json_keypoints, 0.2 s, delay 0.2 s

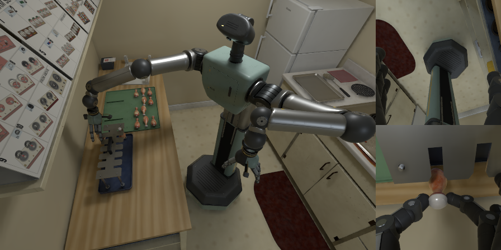R 696 -460 176, 10 -7 -99, 53 85 0, 18, tips 0 -20 144, 23 77 145, 0 16 146, -23 78 145. L 354 341 331, 0 0 -100, 48 -88 0, 126, tips 0 76 145, 23 -74 147, 0 -74 147, -23 -74 147. Base. Camera 830 501 1106, -46 -50 -74, -74 67 1
{"right": {"points": [683.9, -452.5, 295.1, 685.6, -476.6, 176.0, 706.0, -444.2, 175.9], "thumb": [0.0, -19.6, 144.2], "index": [23.0, 77.3, 145.2], "middle": [0.0, 16.5, 145.8], "ring": [-23.0, 78.3, 144.8]}, "left": {"points": [354.8, 340.4, 451.0, 389.6, 276.9, 330.7, 319.3, 404.9, 331.4], "thumb": [0.0, 75.7, 144.9], "index": [23.0, -74.1, 146.5], "middle": [0.0, -74.1, 146.5], "ring": [-23.0, -74.1, 146.5]}, "base": [0.0, 0.0, 0.000]}

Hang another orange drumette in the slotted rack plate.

{"right": {"points": [682.6, -454.3, 294.3, 682.2, -465.5, 174.3, 695.1, -446.0, 174.7], "thumb": [0.0, -12.6, 141.5], "index": [23.0, 77.8, 145.0], "middle": [0.0, 5.4, 141.8], "ring": [-23.0, 78.4, 144.7]}, "left": {"points": [354.9, 340.5, 450.9, 389.9, 277.1, 330.5, 319.5, 405.1, 331.3]}, "base": [0.0, -0.1, 0.000]}
